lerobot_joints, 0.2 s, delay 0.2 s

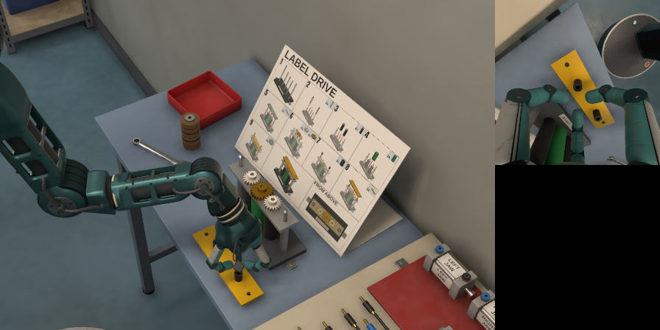R joints 30 9 90 -22 -66 -144, 417 -239 67, 0 0 -100, -45 89 0, 28, tips 0 -22 137, 19 11 137, -19 11 136. Torso joints 839. Base. Camera -37 -922 1263, 39 56 -74, 82 -57 1
{"j1.pos": 30.1, "j2.pos": 9.0, "j3.pos": 90.1, "j4.pos": -22.5, "j5.pos": -65.6, "j6.pos": -143.7, "grip.pos": 19, "thumb_x.pos": 0.0, "thumb_y.pos": -22.4, "thumb_z.pos": 136.8, "index_x.pos": 19.0, "index_y.pos": 11.0, "index_z.pos": 136.6, "middle_x.pos": -19.1, "middle_y.pos": 11.1, "middle_z.pos": 136.5, "t1.pos": 838.6, "forward.pos": 0.0, "left.pos": 0.0, "turn_left.pos": 0.0}

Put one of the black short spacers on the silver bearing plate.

{"j1.pos": 31.1, "j2.pos": 8.8, "j3.pos": 87.2, "j4.pos": -22.7, "j5.pos": -62.5, "j6.pos": -143.0, "grip.pos": 19, "thumb_x.pos": 0.0, "thumb_y.pos": -22.4, "thumb_z.pos": 136.8, "index_x.pos": 19.3, "index_y.pos": 10.6, "index_z.pos": 135.9, "middle_x.pos": -19.1, "middle_y.pos": 11.0, "middle_z.pos": 136.5, "t1.pos": 838.6, "forward.pos": 0.1, "left.pos": 0.0, "turn_left.pos": 0.0}
